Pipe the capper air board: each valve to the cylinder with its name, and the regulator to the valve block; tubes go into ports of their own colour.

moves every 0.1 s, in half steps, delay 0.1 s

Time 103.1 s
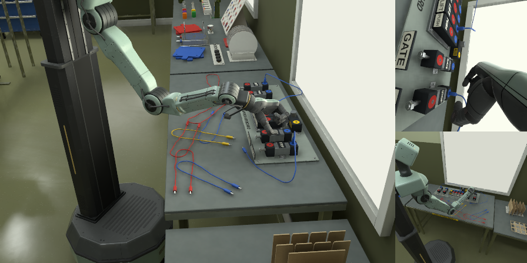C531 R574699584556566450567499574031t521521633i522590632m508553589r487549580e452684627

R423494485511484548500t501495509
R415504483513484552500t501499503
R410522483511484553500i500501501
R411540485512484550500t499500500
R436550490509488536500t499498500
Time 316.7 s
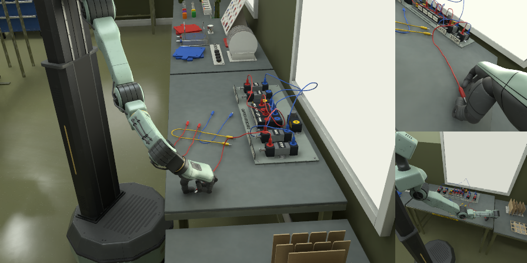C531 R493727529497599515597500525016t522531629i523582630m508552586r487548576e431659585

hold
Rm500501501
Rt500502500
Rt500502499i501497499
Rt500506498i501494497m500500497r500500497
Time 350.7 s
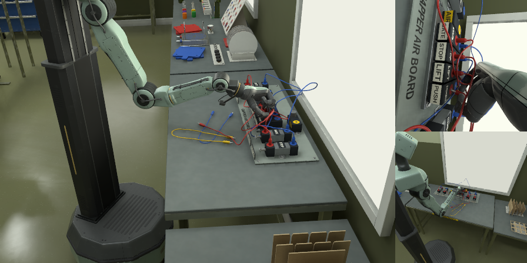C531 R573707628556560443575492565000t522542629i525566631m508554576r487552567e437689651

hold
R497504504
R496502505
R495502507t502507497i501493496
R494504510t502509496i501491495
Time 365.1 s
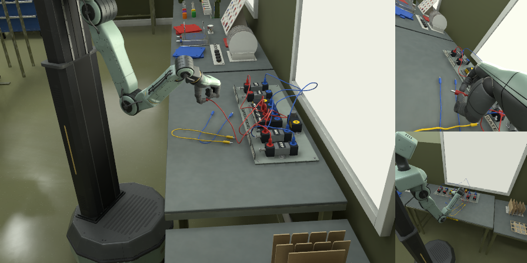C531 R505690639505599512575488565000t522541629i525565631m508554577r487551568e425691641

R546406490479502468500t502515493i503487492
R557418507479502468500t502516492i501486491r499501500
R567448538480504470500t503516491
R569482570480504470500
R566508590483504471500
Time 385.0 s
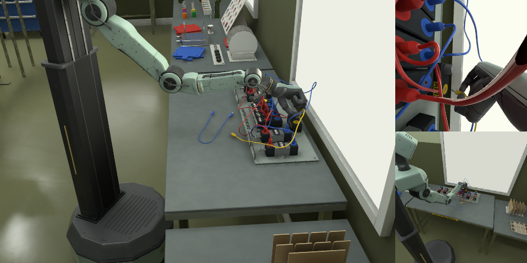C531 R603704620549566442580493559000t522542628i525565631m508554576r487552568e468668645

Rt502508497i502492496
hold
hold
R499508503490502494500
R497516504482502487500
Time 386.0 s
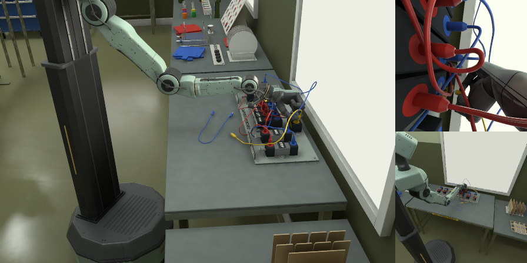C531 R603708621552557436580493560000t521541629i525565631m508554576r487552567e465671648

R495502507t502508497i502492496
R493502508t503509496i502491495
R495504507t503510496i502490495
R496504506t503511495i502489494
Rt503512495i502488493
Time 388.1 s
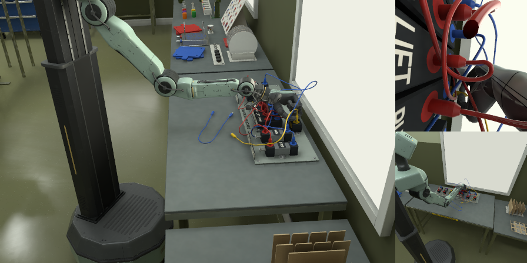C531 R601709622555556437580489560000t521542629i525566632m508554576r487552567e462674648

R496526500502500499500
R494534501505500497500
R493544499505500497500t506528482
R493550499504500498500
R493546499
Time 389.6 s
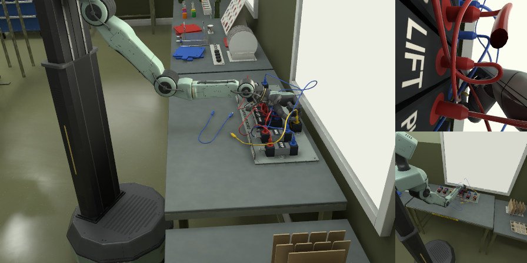C531 R601711623554556437580490559000t518543628i524567633m508554576r487552567e462674649

hold
R500502500
R501498502t506521488i505477484
Rt502508497i502491496
R500498500t499500500i500501500
Rt499499500
hold
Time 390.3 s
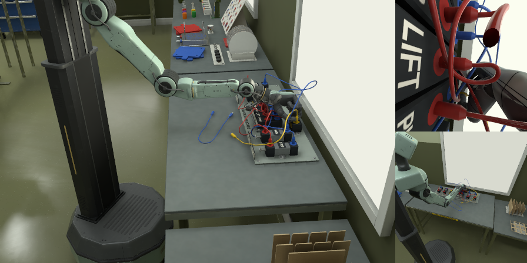C531 R601711623554556437580490559000t519543629i525567633m508554576r487552567e462674649

Rt500499499i500501500
Rt500497499i499503499
Rt502493500i499509499m500499504r500499503
Rt503491500i499510498m500498508r500499506
Rt503495501i500506499m500498509r500499506
R499496503t502500500i500501499m500499508r500499507
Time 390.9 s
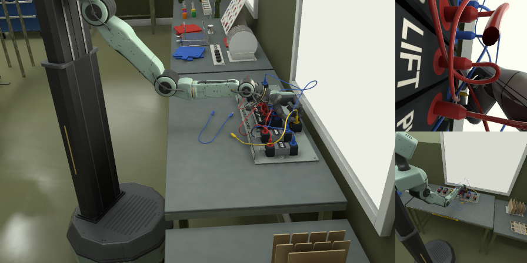C531 R601711623554556437580490559012t521534628i523577631m508553581r487550572e462674649

R495474507t501503500m500500506r500499506
R486448512501500502500r500498505
R472424503511502508500
R460410491521504514500m500500501
R441420481528506519500
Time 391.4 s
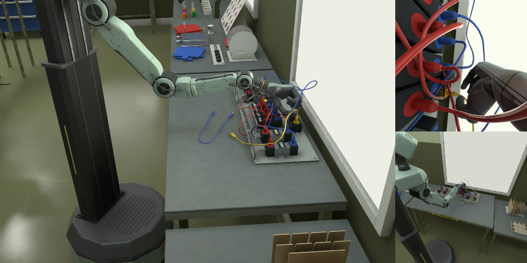C531 R597700624552559439580490559009t522536628i523577631m508552589r487548579e460675649

R419442474534506523500
R403464473540508525500
R394480478544508529500
R389496480548508532500
R389502480549508531500
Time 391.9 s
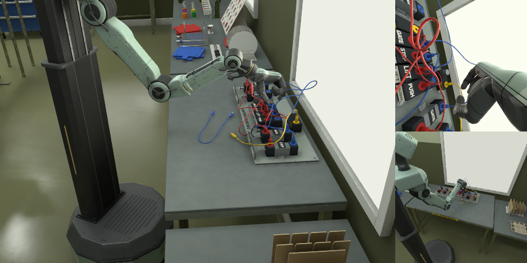C531 R574687620535585461585489551009t522536628i523577631m508552589r487548579e455677642

R391510479549508534500
R391518479549508534500
R397534474548508532500
R408552469545508531500
R434576464540508529500
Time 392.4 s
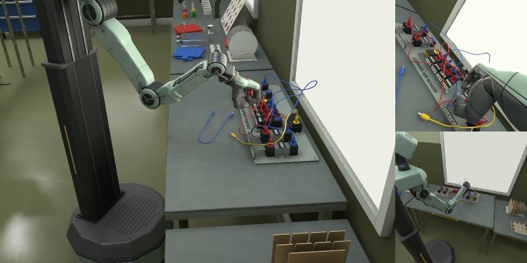C531 R540693615504600506592494540009t522536628i523577631m508552589r487548579e445681630

R467598463535506525500
R494596474527504518500
R508576489514502511500
R510552502506502504500
R510530506
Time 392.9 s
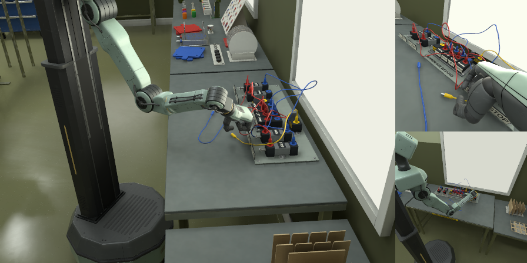C531 R534714610489595530594500535009t522536628i523577631m508552589r487548579e444680625

R506516504
hold
hold
hold
R498502505498498501500t500499500
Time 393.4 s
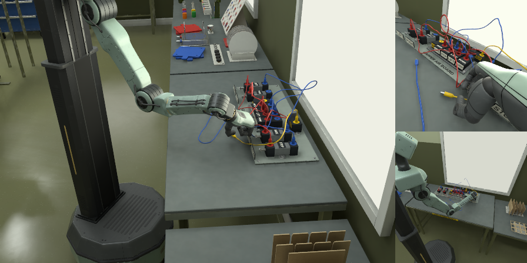C531 R535718611489595531594500535009t522536628i523577631m508552589r487548579e444680625

R489520526500488500500
R482536543500480500500
R487528531500484500500
Rr500501501
R503500501r500501501
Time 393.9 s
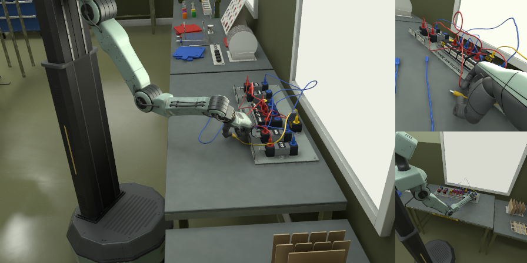C531 R532723617486595529590500544010t522535628i523577630m508552589r487548579e443681628

R503500501
R503502501r500501502
R502514504
R501528506r499502502
R502524504
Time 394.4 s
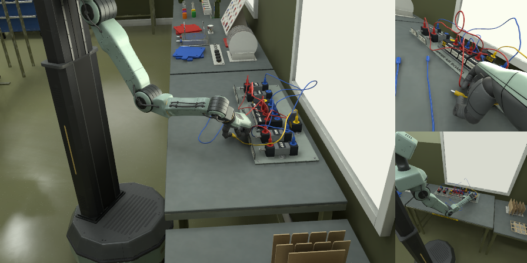C531 R532725617487595529590499544010t522535628i523577630m508552589r487548579e442682628

Rt500501500i500498500r500501502
Rt500505500i500495500r500500501
hold
Ri500495500
Ri500495500
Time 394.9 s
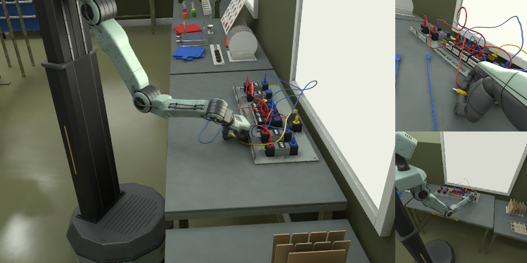C531 R532727618488595529590498544005t522539628i524574630m508552589r486547579e441683629

hold
Rt500502500i500495500
Rt500503500i500495500
Rt500504500
Rt500500499i500499500
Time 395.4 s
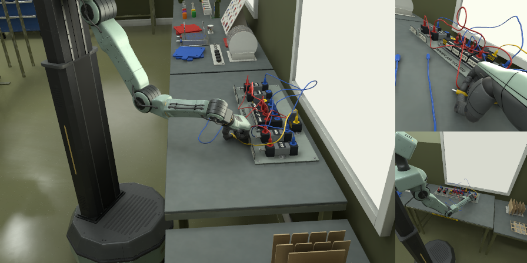C531 R532727618488595529590498544000t522542629i524569631m508552589r486547579e441683629

Rt501503498i501496498m500500499r500501499
Rt501505497i501494497m500500496r501501497
Rt501506498r501500496
R504498500m500500496r500500496
R503488496m500500496r500500497
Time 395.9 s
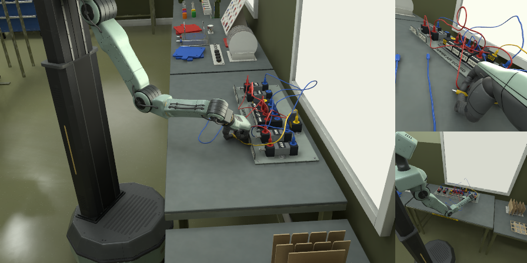C531 R532727618487595529590498544000t522543628i525567630m508552586r487548575e442682629

R506478490m500500496r500501497
R508472485t501503499i501496499m500500496r500501497
R510470479t500502499i500497499m500500496r500501498
R511474477m500501498r500502499
R508486485r500502500
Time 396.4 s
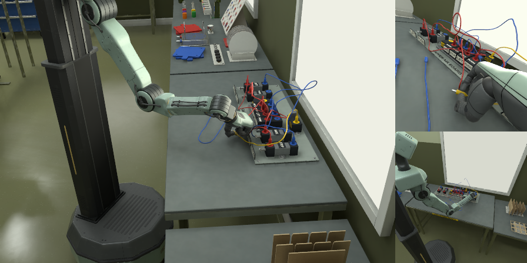C531 R534721615486595529589500545000t522543628i525568631m508552580r487549570e445680626

Rm500500501r500501501
hold
hold
hold
R500500500
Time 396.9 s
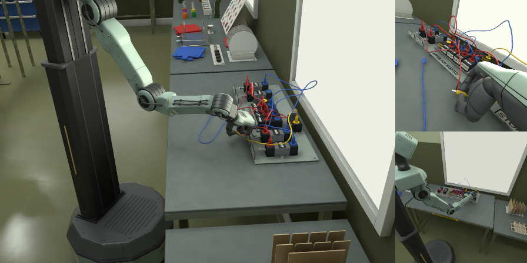C531 R535719613486595529589500545000t522542628i524568631m508552580r487550571e446678625

R500494500t501504498i501496498m500500501r500500501
R501472502t501506497i501494497m500501500r499500500
R503446501t501508497i501493496m500501498r500501498
R506416499495500498500m500501497r500501497
R509394500491500496500i502492496m500501497
R512386496490500494500t501509496i502490495r500500498
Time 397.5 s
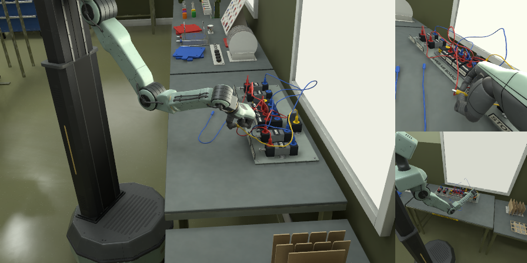C531 R536705613487596526590500545000t522543628i525567631m508554578r487551569e449676624

R515390490490500494500t501511495i502489494
R524392481487500493500t501513494i502488493m500500499r500501499
R532396475485500492500t502514493i503486492
R545402486485500492500i503487492
R557412507484500490500t501509496i502491495m500500499r500500499
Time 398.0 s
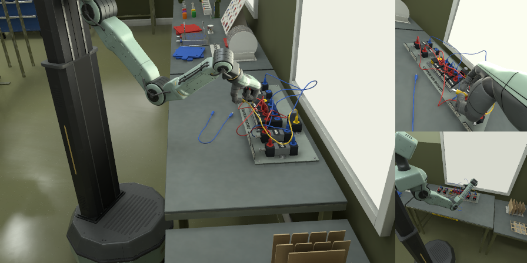C531 R541678608494599515590499544000t522543628i525567631m508554576r487552567e458668620

R568428537481500489500t500507497i500493496
R573442559481500489500i499493496
R574454575480500488500t501508496i501491495
R574462579479500486500i502492495r500500501
R572468584479500486500t501509495i502490494
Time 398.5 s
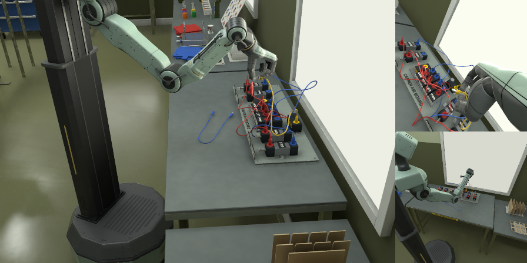C531 R562658621504600496589498545000t522543629i525567631m508554575r487552567e475656629

R571474587479500486500t501511495i502489494
R570478588479500486500t501512494i502488493m500500501
R569482591478500487500t502514493i503486492
R569488591477500485500t502515492i503485491
R570498592478500484500
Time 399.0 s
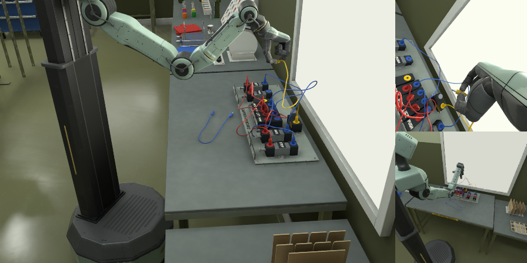C531 R580651641514597479589497545000t522543628i525567631m508554576r487552567e482651645

R567514592478500484500
R562532587478500484500
R551560577479500486500
R537584564479500486500
R518604545479500486500
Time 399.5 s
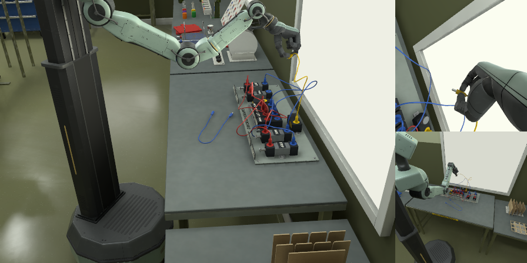C531 R598657665526588460589495546000t523543628i525567631m508554576r487552567e484649664

R499614530480498488500
R474612520482498487500
R451600518483500489500
R428560512484500490500
R412518507487500491500
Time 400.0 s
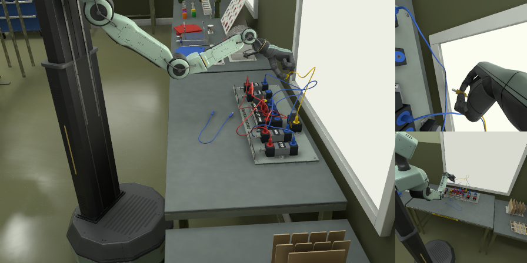C531 R596684673535576445588493547000t523543628i525567631m508554576r487552567e470665671

R411520503487500493500
R422550502488500495500
R448570500491502496500
R479570497495502498500
R497554499496500500500
